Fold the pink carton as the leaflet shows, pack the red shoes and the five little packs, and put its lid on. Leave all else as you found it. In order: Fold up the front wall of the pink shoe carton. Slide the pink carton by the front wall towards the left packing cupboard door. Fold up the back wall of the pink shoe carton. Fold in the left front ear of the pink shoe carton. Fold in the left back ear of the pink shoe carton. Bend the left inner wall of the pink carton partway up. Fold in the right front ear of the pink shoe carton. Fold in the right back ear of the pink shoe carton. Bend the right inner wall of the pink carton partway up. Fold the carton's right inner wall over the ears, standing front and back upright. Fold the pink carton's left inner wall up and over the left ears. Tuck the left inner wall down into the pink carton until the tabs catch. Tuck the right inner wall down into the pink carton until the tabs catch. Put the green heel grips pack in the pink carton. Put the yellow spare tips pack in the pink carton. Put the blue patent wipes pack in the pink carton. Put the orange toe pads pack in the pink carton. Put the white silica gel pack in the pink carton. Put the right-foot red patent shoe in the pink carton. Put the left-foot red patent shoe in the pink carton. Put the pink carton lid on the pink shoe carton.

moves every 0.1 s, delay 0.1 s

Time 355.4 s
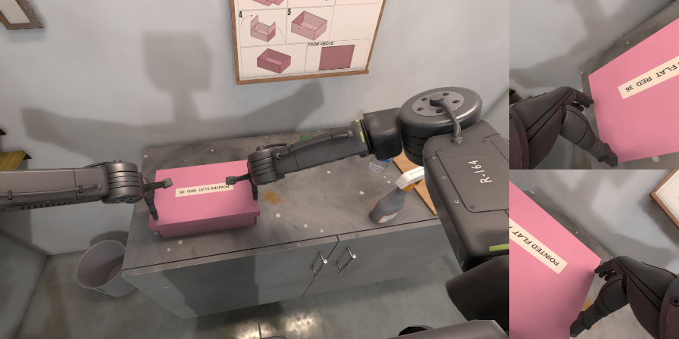C549 R500634356499600498488502599081t513489603i518589604m503590605r489590602l477587586e570554319 L432634339506599489540488409081t512511603i518411604m504410605r489410602l476412586e390549278 E491549

R489509508501497499500 L504501527508523503500
R495509503 L503504522507519503500
L502508515505513502500e504513504
L502510508e503515503
Re496499501
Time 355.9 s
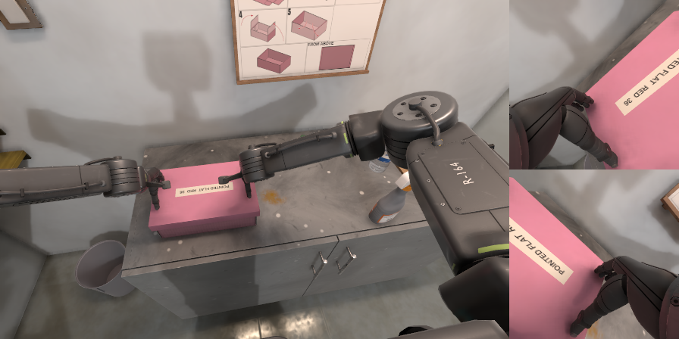C549 R496637358500600498485502599081t513489603i518589604m503590605r489590602l477587586e564556320 L433636348500600497515497401081t512511603i518411604m504410605r489410602l476412586e391551279 E491549

hold
hold
L501501499
R501500499
Lm499500500
hold
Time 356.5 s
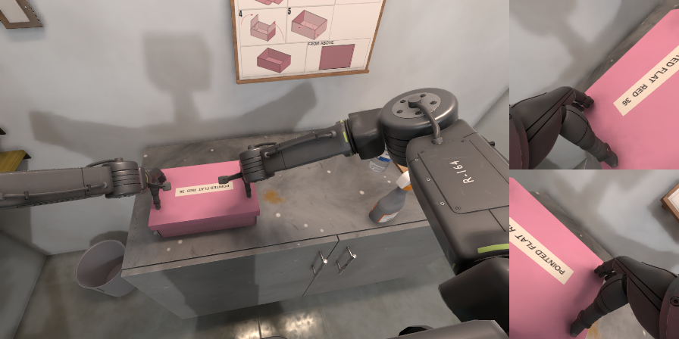C549 R496637359500600499485501599081t513489603i518589604m503590605r489590602l477587586e564555320 L433637349500600498513498401081t512511603i518411604m504410605r489410602l476412586e392553280 E491549

hold
R502501500 Lm500501501
Rm500499500
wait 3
L500501499
R501503499 L500503499
R501506499 L500506499
R501509499m499499500 L500509499
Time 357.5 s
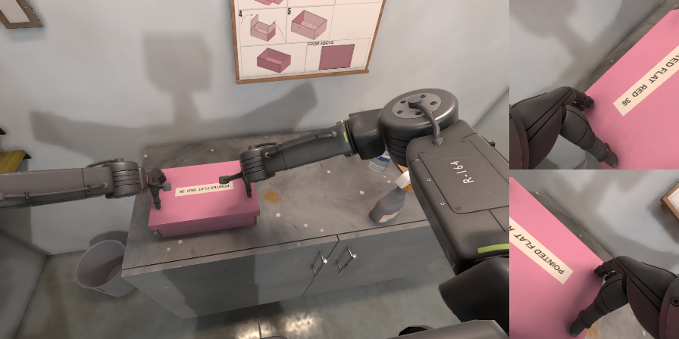C549 R496637359500600499485501599081t513489603i518589604m504590605r489590602l477587586e564555320 L433637349500600499513499401081t512511603i518411604m503410605r489410602l476412586e392553280 E491549

R501511499 L500511499
R500511500 L500512499
R500512501m499497502 L500512500
R500512501 L500512500m500503502
R501513501m499497503 L500513500
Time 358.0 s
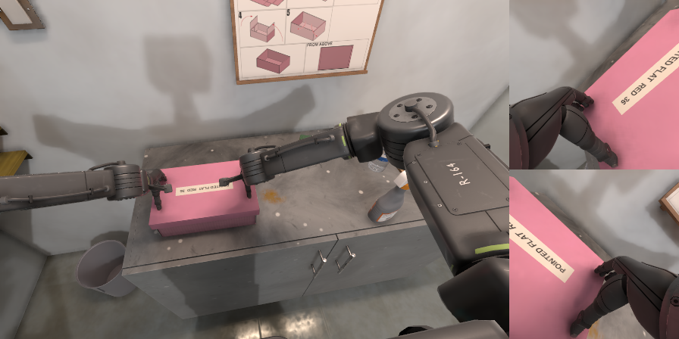C549 R495638361500600501484498599081t513489603i518589604m503591603r489590602l477587586e563557322 L433638351500600501513501401081t512511603i518411604m503408604r489410602l476412586e391555282 E491549

R501514501m499496503 L499514501m500504503
L499514501t501500500
R501515501t500502501m499496504 L499515501m500505503
Rm499495504
Rt500502500 Lm500506503
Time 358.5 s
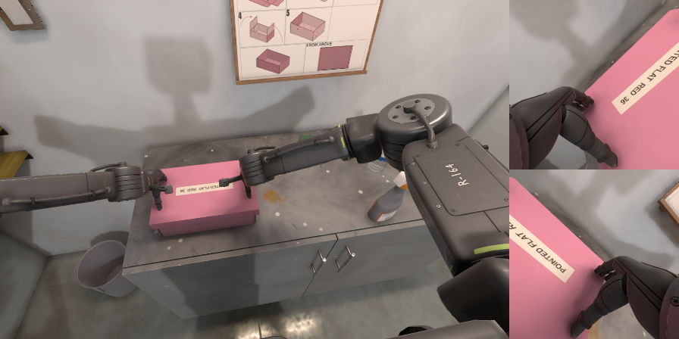C549 R495638361500600503484497599081t512489603i518589604m503592604r489590602l477587586e563558323 L433638351499600502513502401081t512511603i517411604m503408604r489410602l476412586e391556282 E491549

Lm501506504
Rt501501500m500494504 Lm501507504
Rm500493504 Lt501499500
Rt501502501 Lm501508504
Rm500492503 Lt502499500
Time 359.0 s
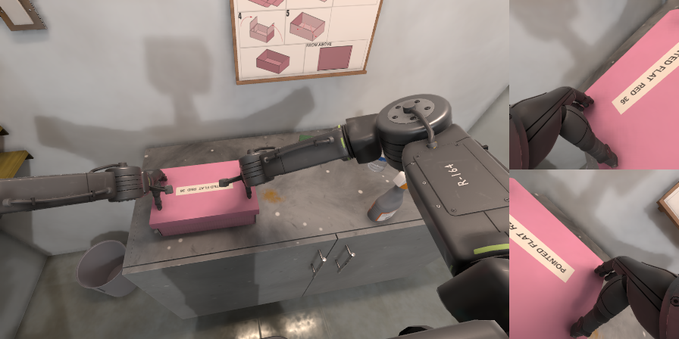C549 R495638361499600503485497599081t512488602i518589604m503592605r489590602l477587586e563558323 L433638352499600503513503401081t512511603i517411604m503408604r489410602l476412586e391556283 E491549

Lm501509504
Rt501503501m500492503
Rm500492503 Lm501509504
R501513502m500491503 L499512501t501498500m501510503
R501507502t501504501 L499507501t501497501
R503497501 L498497500
R505483499t501505502 L497483497t501496501m500511503
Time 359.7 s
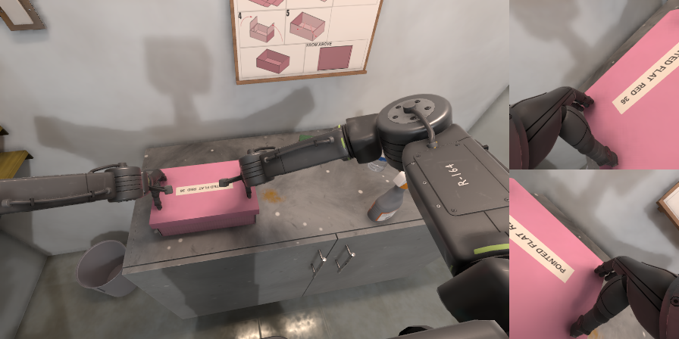C549 R495638361500600503485497599081t513489603i518589604m503591605r489590602l477587586e563558323 L433638351499600503513503401081t513511603i517411604m504409605r489410602l476412586e391556282 E491549

R514471493m499491502e520475498 L491470489t500498501
R526460483t500499500m499494501 L482460476t499502500
R536457474t500497499m500504498 L475457464m500496498e473473462
R541461471m500507497 L471461460m500492497
R537470475t499498499 L473470465
